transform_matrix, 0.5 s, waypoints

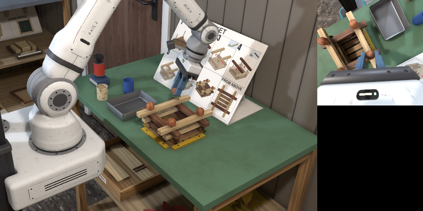R 493 -11 117, -34 14 -93, 38 92 0, 25. Base. Camera -320 -975 828, 52 68 -53, 81 -59 3
matrix: -0.860 0.383 -0.338 0.493 0.356 0.924 0.142 -0.011 0.366 0.001 -0.930 0.117; gripper: 0.025
base: 0.000 0.000 0.000

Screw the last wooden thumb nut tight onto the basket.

matrix: -0.859 0.384 -0.338 0.503 0.357 0.923 0.142 -0.015 0.367 0.002 -0.930 0.109; gripper: 0.001
